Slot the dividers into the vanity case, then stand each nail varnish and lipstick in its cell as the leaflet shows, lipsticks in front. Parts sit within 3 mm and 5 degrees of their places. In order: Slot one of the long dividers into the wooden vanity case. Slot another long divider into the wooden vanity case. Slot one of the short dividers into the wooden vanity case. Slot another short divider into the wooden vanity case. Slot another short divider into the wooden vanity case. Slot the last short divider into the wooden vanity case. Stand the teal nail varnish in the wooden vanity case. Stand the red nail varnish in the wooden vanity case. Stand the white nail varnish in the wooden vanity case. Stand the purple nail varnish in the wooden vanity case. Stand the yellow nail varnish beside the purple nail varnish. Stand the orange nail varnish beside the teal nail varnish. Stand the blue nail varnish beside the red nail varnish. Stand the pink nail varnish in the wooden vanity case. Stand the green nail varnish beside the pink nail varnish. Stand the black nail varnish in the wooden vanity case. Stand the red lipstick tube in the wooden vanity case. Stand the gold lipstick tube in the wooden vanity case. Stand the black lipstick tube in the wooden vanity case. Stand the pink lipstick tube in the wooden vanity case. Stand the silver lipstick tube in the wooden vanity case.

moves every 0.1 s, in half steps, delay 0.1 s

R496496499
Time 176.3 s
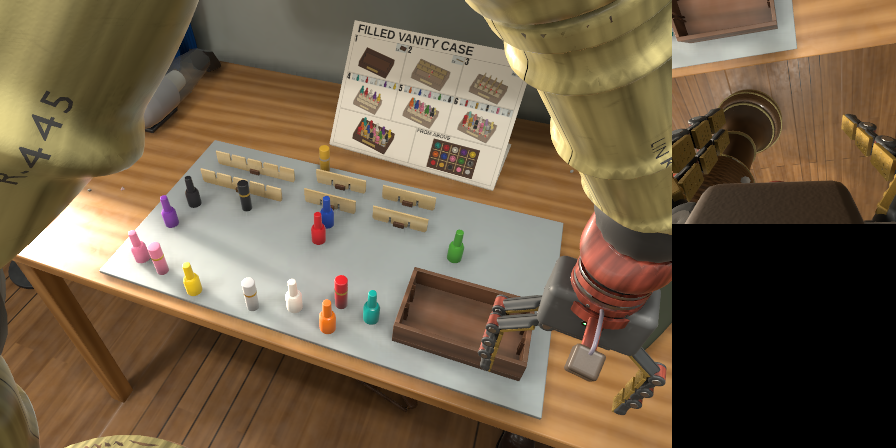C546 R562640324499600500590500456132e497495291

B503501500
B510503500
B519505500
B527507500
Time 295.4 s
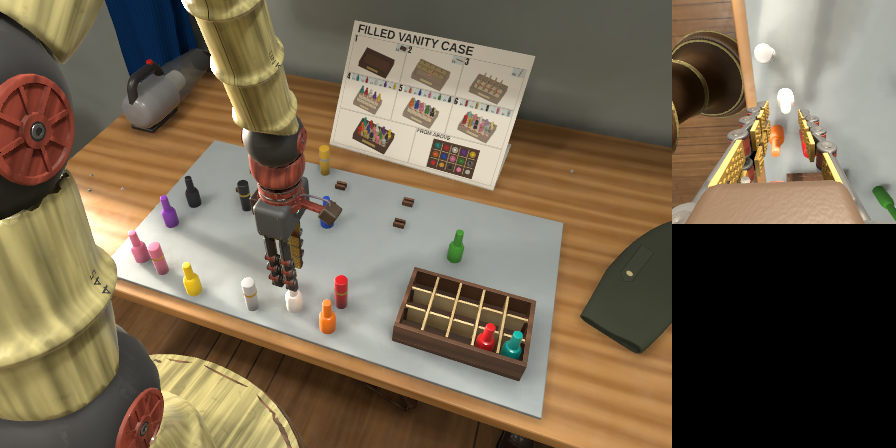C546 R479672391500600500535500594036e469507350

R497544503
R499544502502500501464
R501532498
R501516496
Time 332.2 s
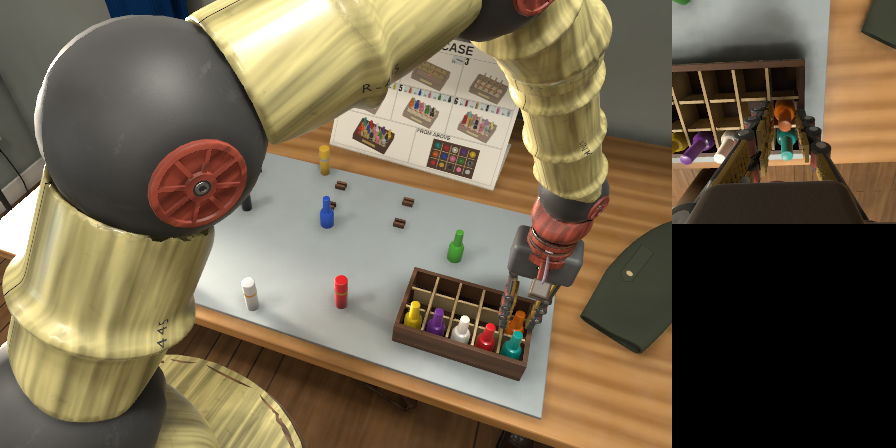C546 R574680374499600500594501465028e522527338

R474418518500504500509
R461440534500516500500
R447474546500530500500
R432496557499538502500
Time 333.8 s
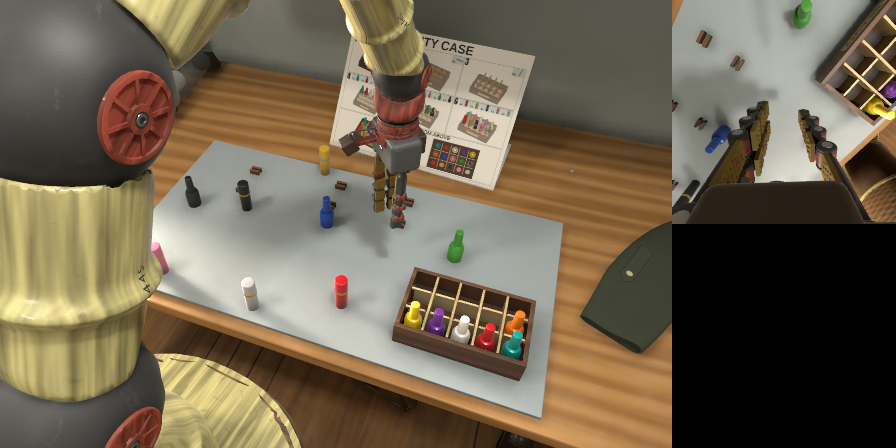C546 R521665422501600499529499404037e489517359

R422496566501538503500
R422496566502538501500
R424498562502538501500
R435506556504534501500
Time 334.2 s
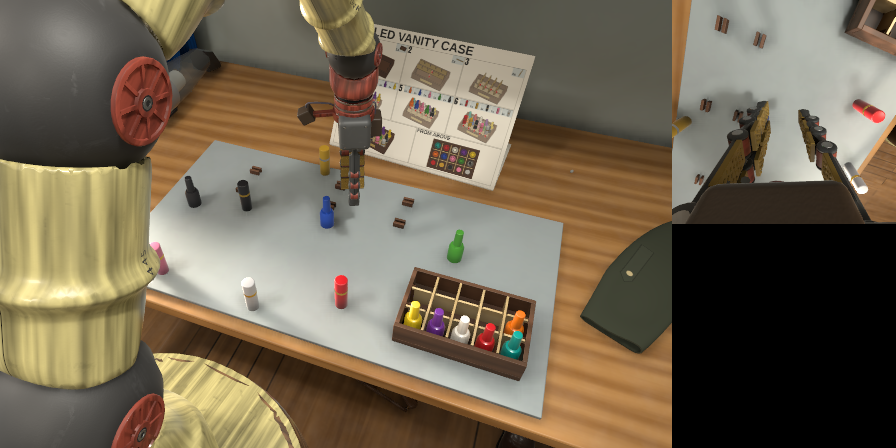C546 R504665437501600499501499400037e480520367

R449516542504526501500
R472528523501514503500
R491534507
R501524498
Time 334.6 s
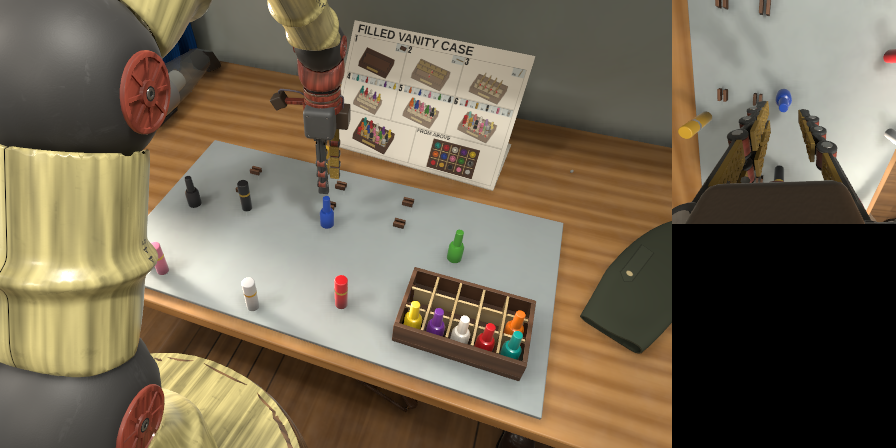C546 R493669446500600499482499402037e475526373

hold
hold
hold
hold
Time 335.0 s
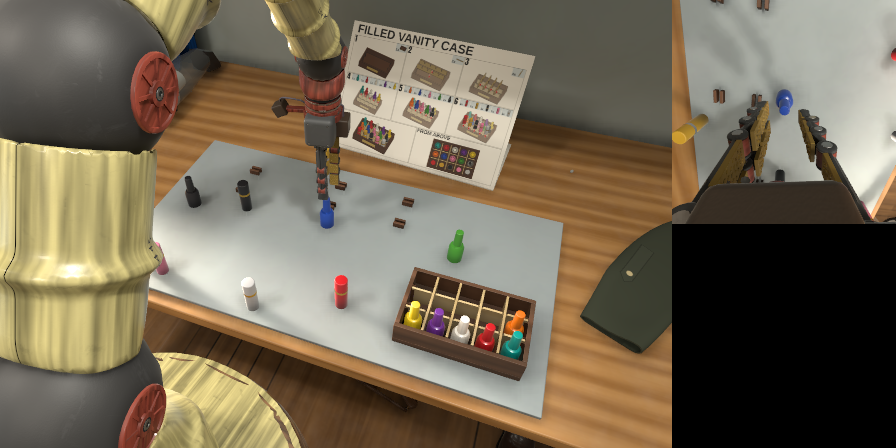C546 R493672446500600500482500402037e475528374

hold
R505498498
hold
R503496497
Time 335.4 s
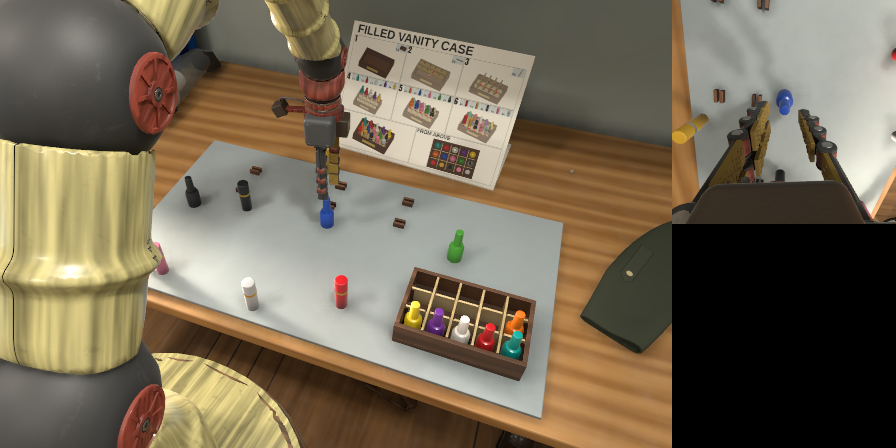C546 R493672447500600500482500402037e475528375

hold
hold
R500514496
R500532496
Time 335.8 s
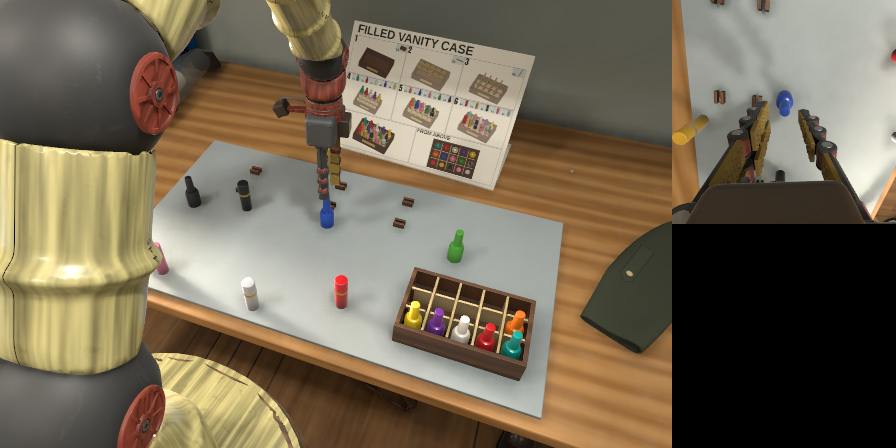C546 R493673447500600500482500402037e475528374

R500544494
R501542496501500498463
R501530496
R500516496
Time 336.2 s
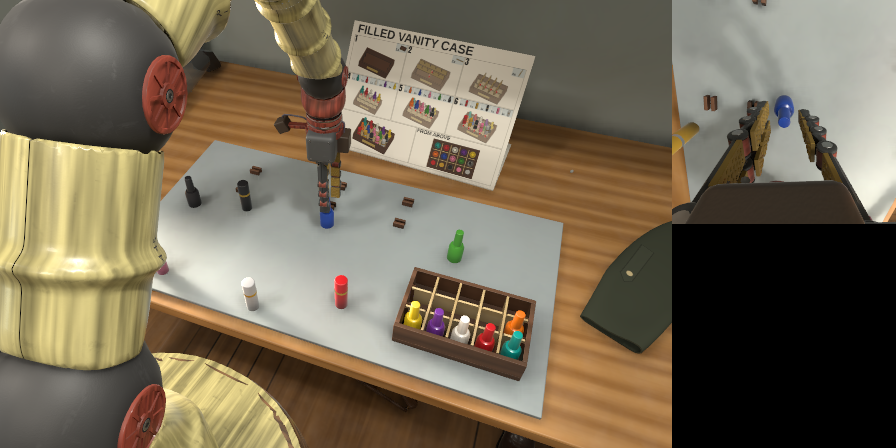C546 R493681446500600500482500402037e476533378

R499504497
hold
R501496498
hold
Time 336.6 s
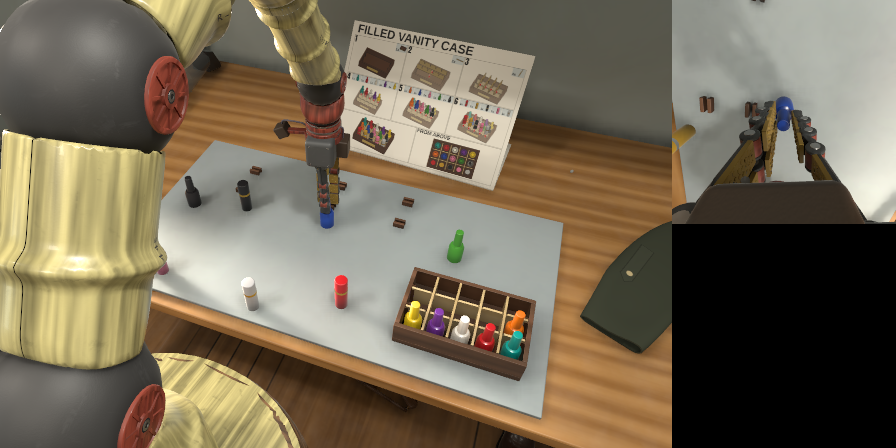C546 R493684446501600500482500402015e476535378

hold
hold
R501476496
R504450495
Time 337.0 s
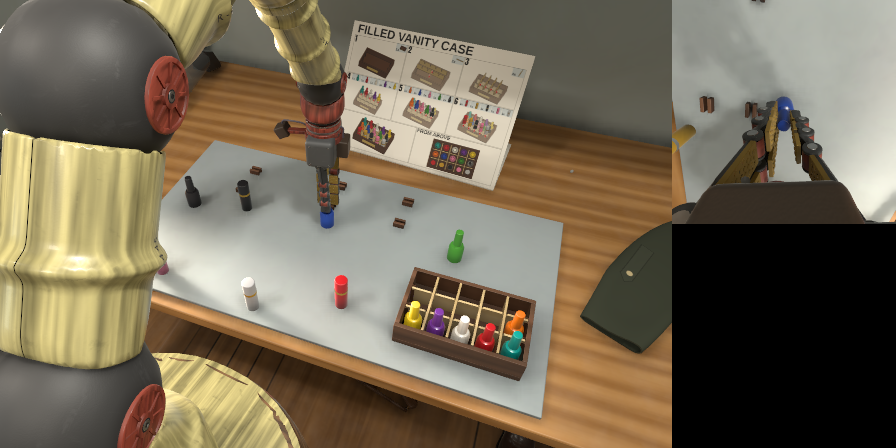C546 R493683446500600500482500402014e476535378

R511420487
R521408474499502502500
R541410460
R558426446497502501500
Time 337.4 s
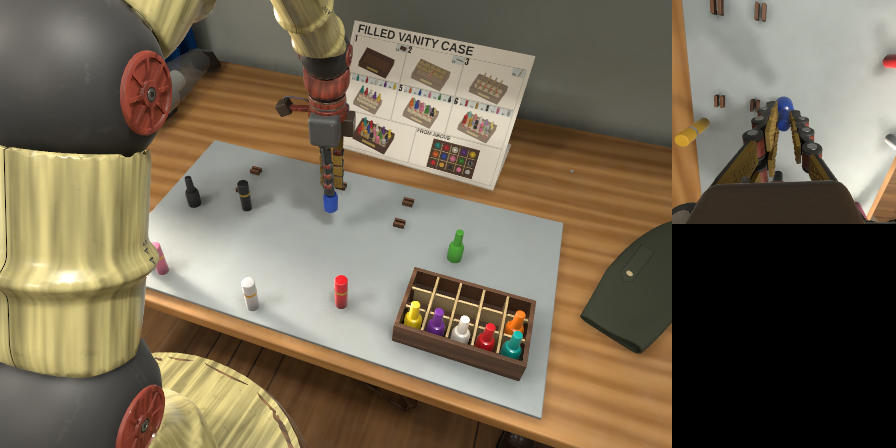C546 R496667443500600501481501402014e476525372

R571452434497506501500
R578474428498508499500
R580490422498508499500
R580494422498506499500
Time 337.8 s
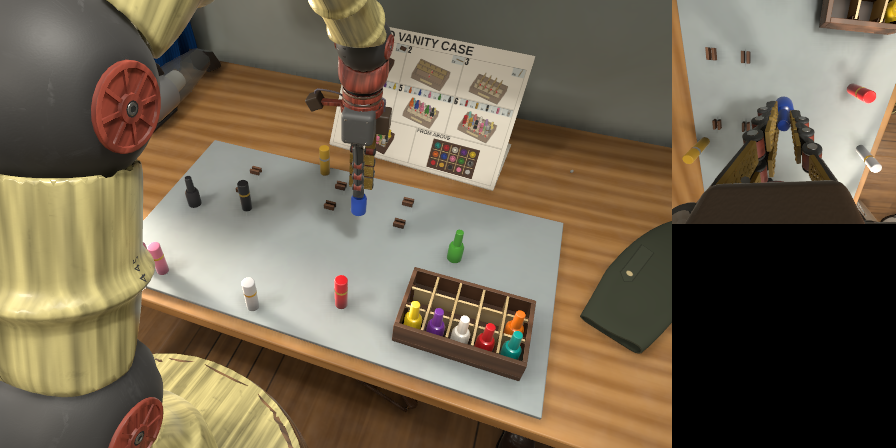C546 R511659429500600500477500403014e482515361

R580496422500506500500
R580496422501506498500
R581498420499504497500
R581498420498504499500
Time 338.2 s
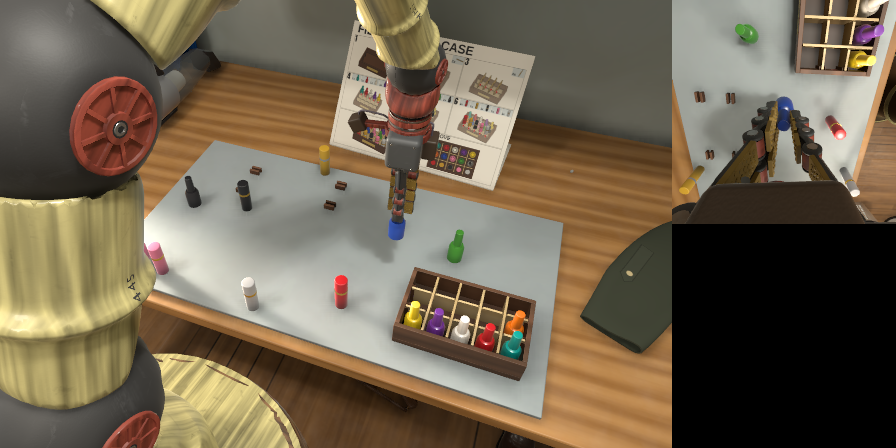C546 R528659413500600501473501404014e490512352

R580498422498506499500
R580496422498506499500
R580496422499506497500
R580496422499506497500
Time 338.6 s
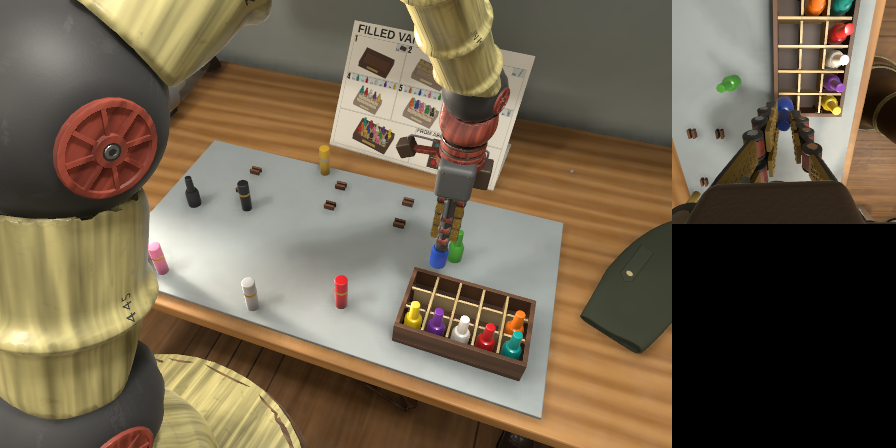C546 R546659397499600501469500405014e499511344

R580496424498506499500
R575496431498504499500
R556498445499504497500
R537498461
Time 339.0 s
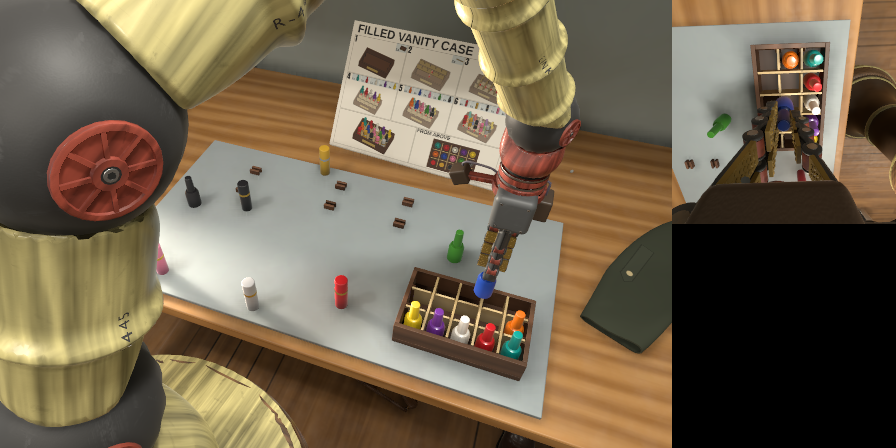C546 R562659381499600500466500406014e508511336

R516496481
hold
hold
hold
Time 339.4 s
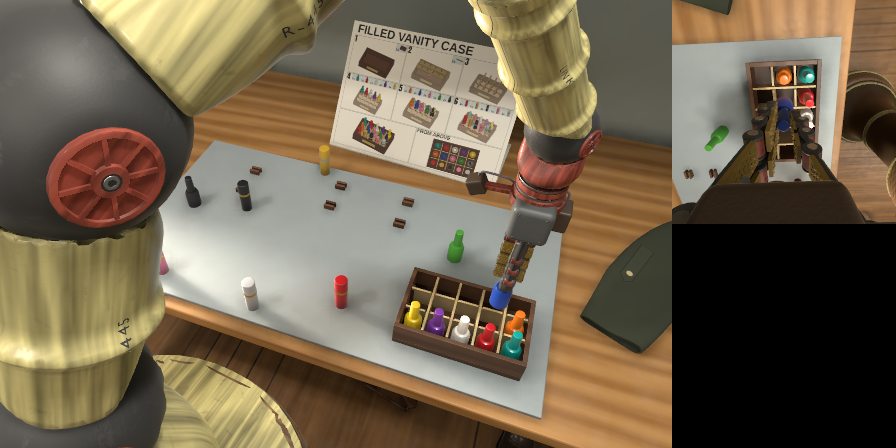C546 R566659378500600500465500406014e510512334

hold
hold
R496496499
R494496498
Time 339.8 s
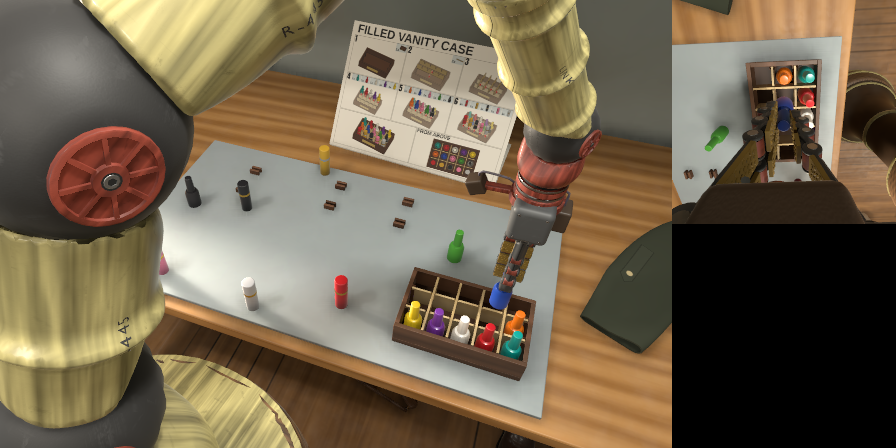C546 R566659378500600500465500406014e510512334

hold
hold
hold
R496510499
R494526498
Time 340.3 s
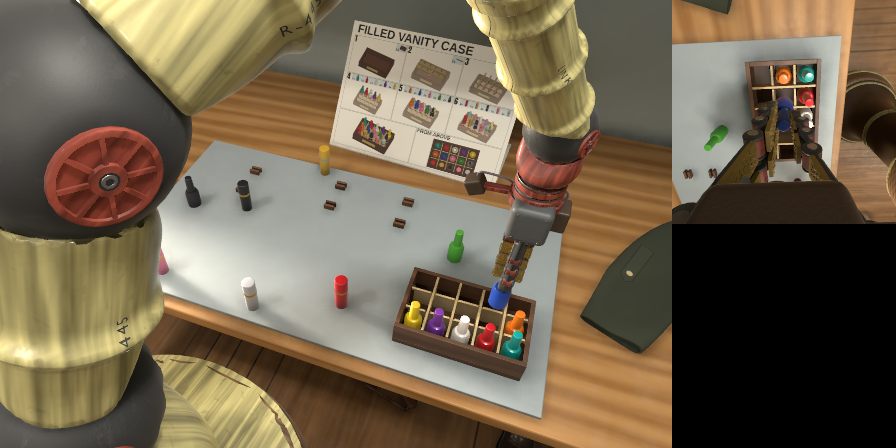C546 R565659378500600500465500406014e510512334

R494546498
R496558499
R496564499
R496562499
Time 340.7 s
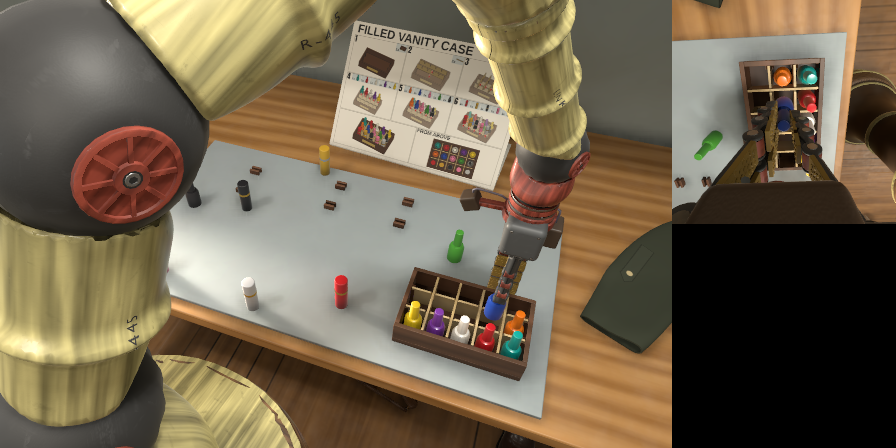C546 R565668377500600500465500406014e513517337

R496548499
R496530499
R496514499
R496506499500500500513
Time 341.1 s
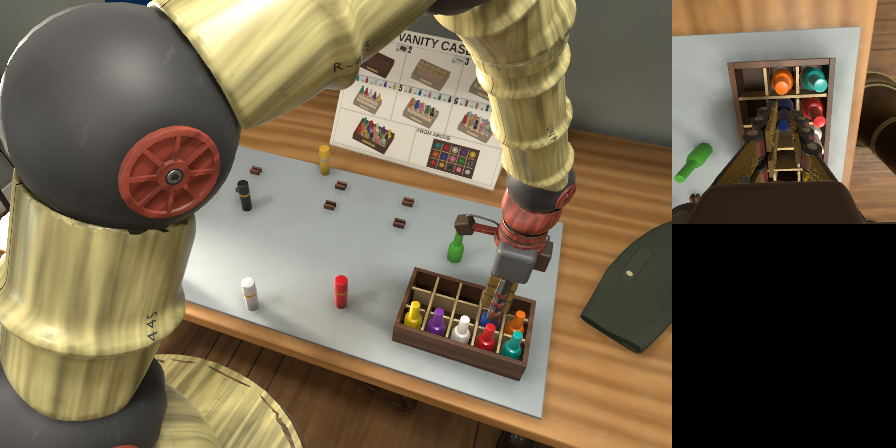C546 R565680378500600500465500406014e517524340

hold
hold
hold
hold
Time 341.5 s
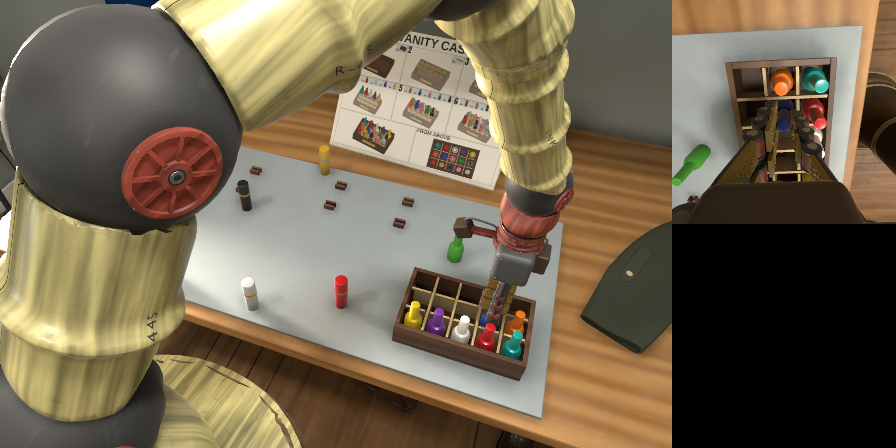C546 R565681377500600500465500406016e518525340

hold
hold
hold
R498476499
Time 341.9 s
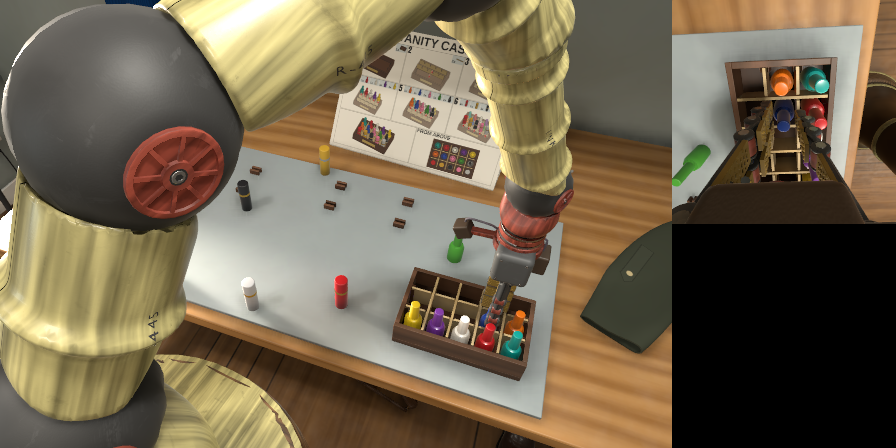C546 R565681377500600500465500406027e518525340

R494454500
R474436505500498500500
R448434512500496500509
R420456522500492500500
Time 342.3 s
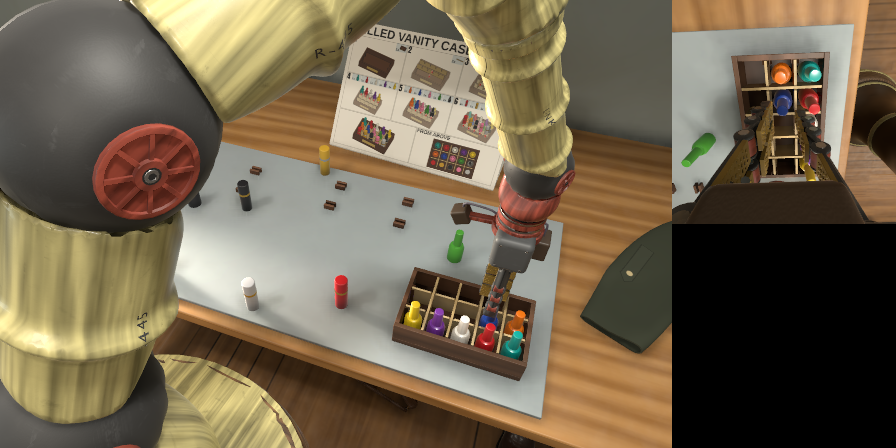C546 R561672378500600500466500406027e514519338

R402482526500492500500
R392498528499490502500
R394498529499490502500
R393498526499490502500
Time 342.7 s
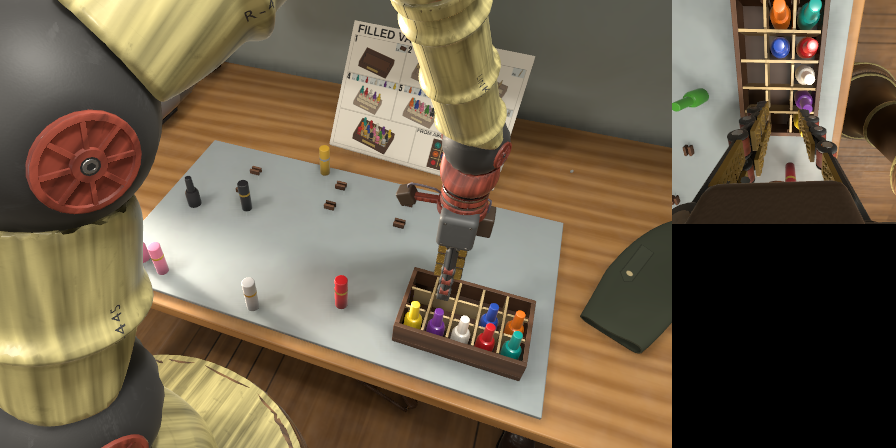C546 R541668384501600500472500404036e502512340

R393498526502490501500
R393498526502490501500
R392498528501490503500
R392498528501490503500
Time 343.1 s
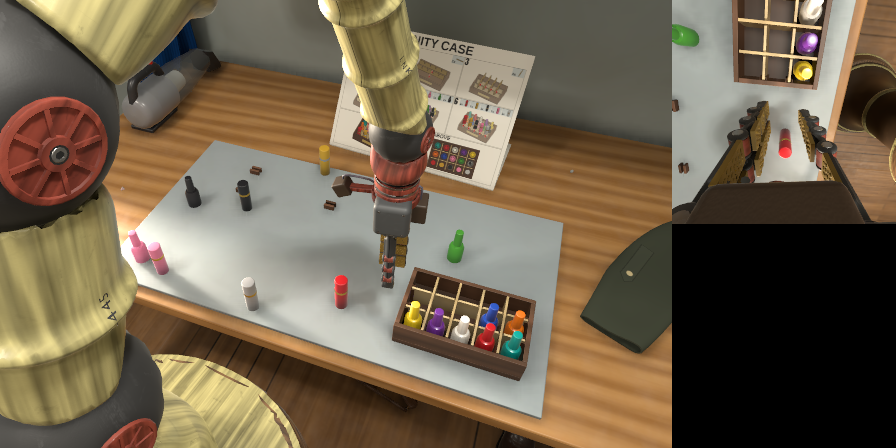C546 R518668390501600500479500402036e490509344

R395498527501490503500
R393498526501490503500
R393498526501492503500
R395496527501492503500
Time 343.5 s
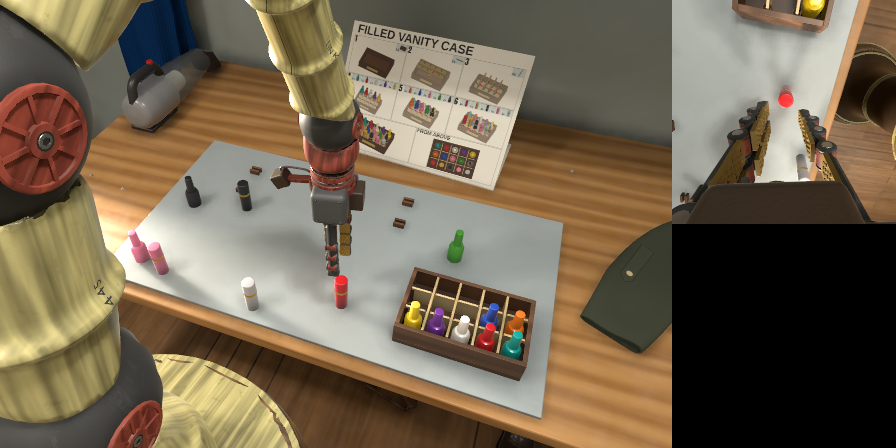C546 R496668396501600500486500401036e478508347

R395496527501490503500
R395498527501490503500
R395498527501490503500
R395496527501490503500
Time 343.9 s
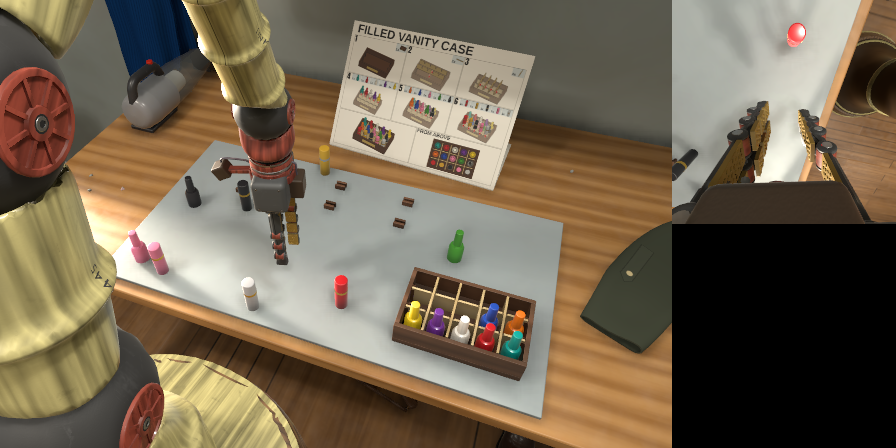C546 R473668402501600500493500400036e465507351

R395496527501490503500
R395498527501490503500
R395498527501490503500
R395498527500490504500
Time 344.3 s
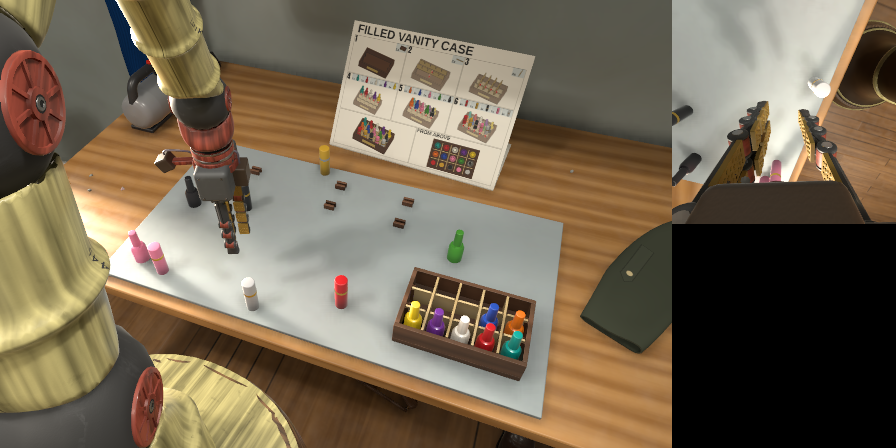C546 R451668408501600500500500400036e453509354

R392496528500492504500
R393498526499492502500
R394496529501490503500
R395496527501490503500
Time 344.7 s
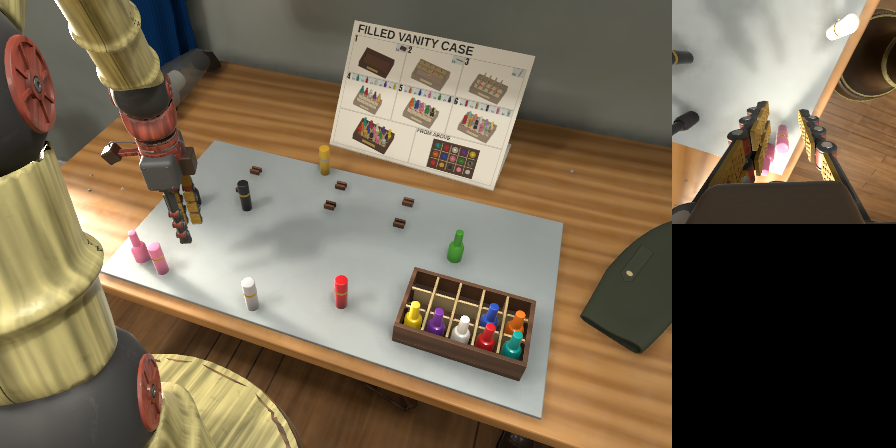C546 R428668414501600499507499400036e441511357

R395496527501490503500
R397498526501490503500
R407502523501490503500
R436514516
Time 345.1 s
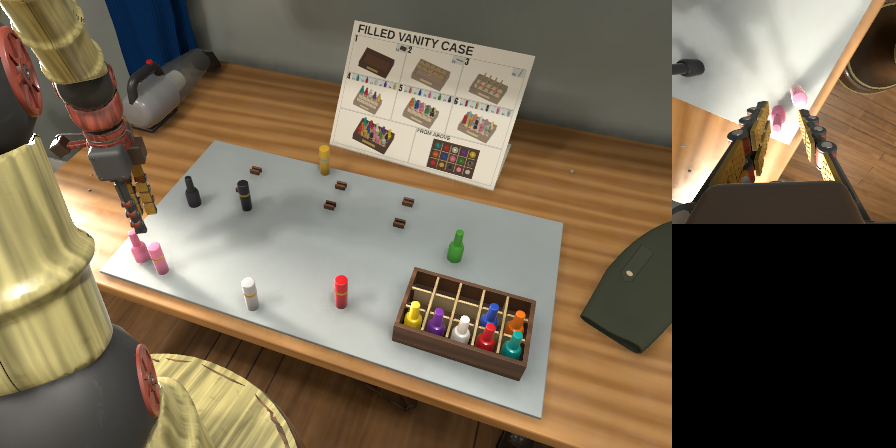C546 R408668420501600500514500401036e429515360

R467524508
R491518501
R499504497
hold
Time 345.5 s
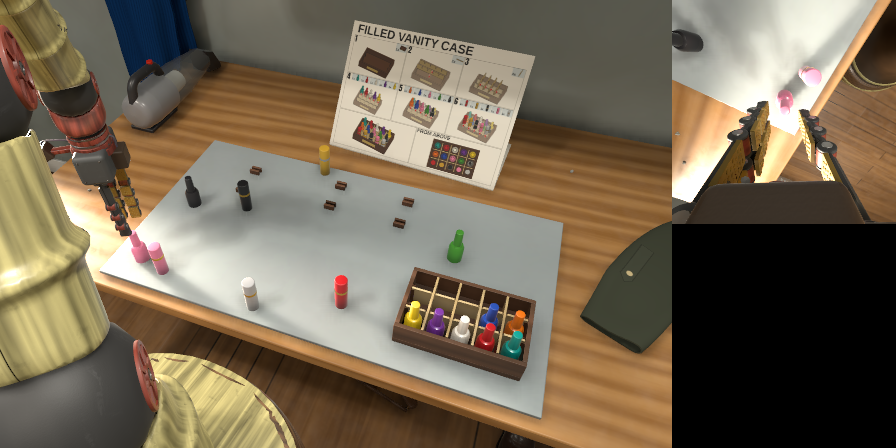C546 R399673422500600500516500401036e424520363

hold
hold
hold
R503496499
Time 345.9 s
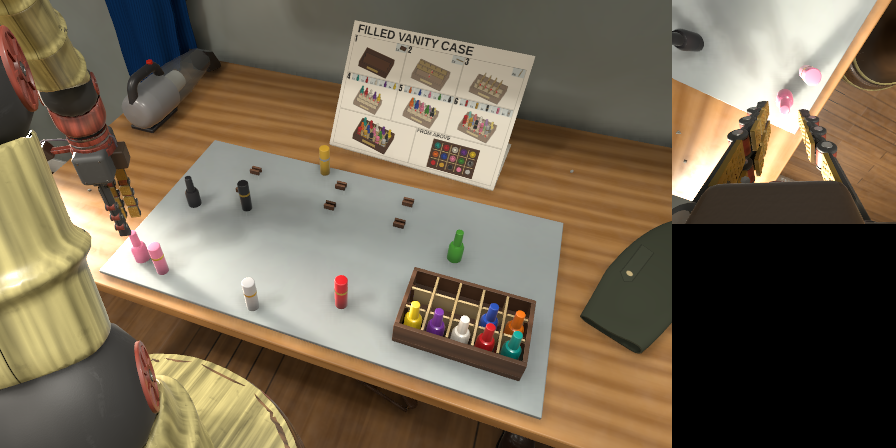C546 R399672422500600500516500401036e424520363

R503496499
R503496499
hold
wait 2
R502514494
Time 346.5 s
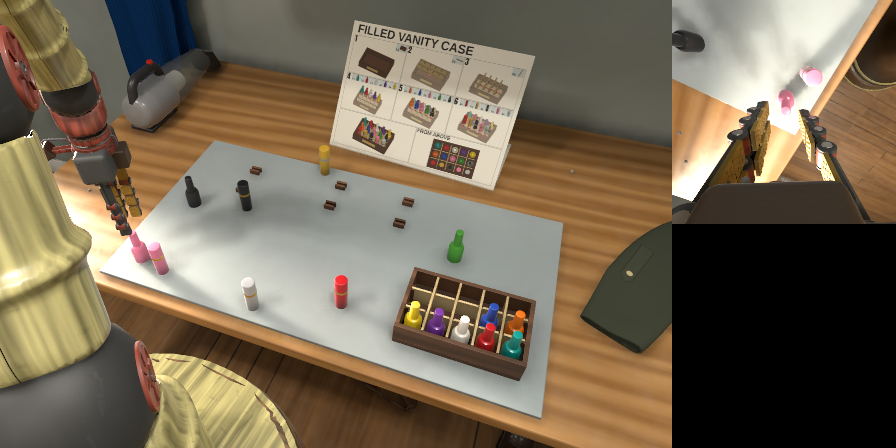C546 R399672422500600500516500401036e424520363

R503532493
R503544493
R501542496500498500464
R501532496
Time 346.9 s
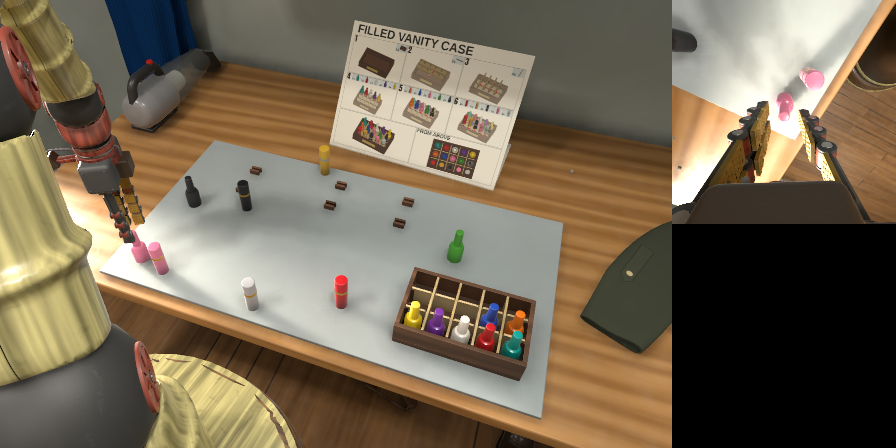C546 R399679422500600500516500401036e423524365

R501516496
R501504498
hold
hold
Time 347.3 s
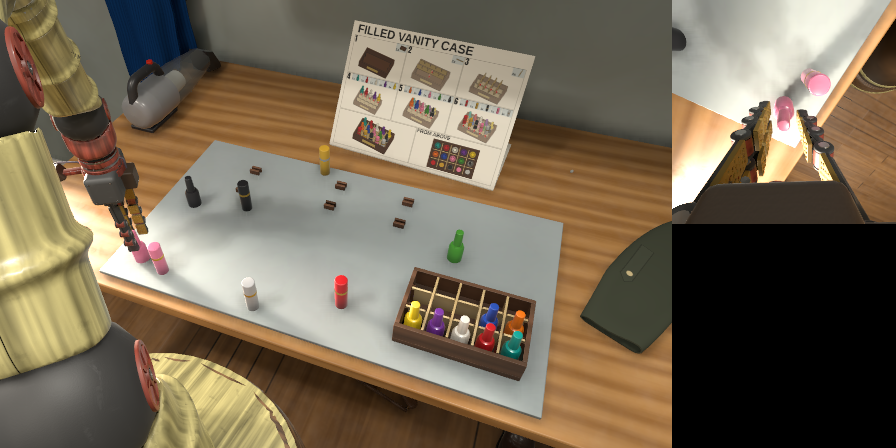C546 R400684422500600500517500401029e422527367

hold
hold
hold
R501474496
